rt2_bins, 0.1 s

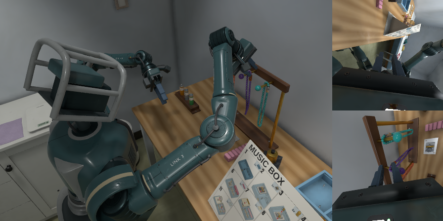R 632 -23 1165, 64 1 -77, -77 -1 -64, 22. L 347 140 1046, 0 -87 -50, -1 -50 87, 24. Base. Camera 60 -622 1690, 27 71 -65, 89 -44 -11

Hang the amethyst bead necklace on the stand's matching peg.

0 118 125 133 128 128 128 111 128 128 128 128 128 128 199 128 128 128
